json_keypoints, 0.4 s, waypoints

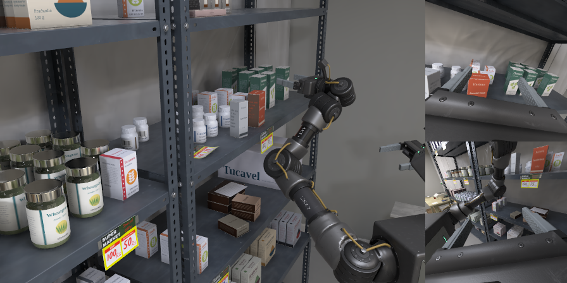R 371 -53 326, 8 99 -7, 98 -7 16, 110. L 607 231 568, 84 54 9, 54 -84 0, 100. Camera -750 855 838, 92 -23 -32, -25 -97 -1
{"right": {"points": [361.6, -172.6, 334.7, 307.2, -48.8, 315.9, 435.3, -57.7, 336.6]}, "left": {"points": [506.2, 166.2, 557.6, 639.3, 180.1, 567.9, 574.5, 281.3, 568.1]}}

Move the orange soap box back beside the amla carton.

{"right": {"points": [361.8, -172.2, 334.7, 307.4, -48.4, 315.9, 435.4, -57.3, 336.5]}, "left": {"points": [498.9, 158.6, 559.1, 632.2, 169.6, 570.7, 569.4, 272.2, 570.8]}}
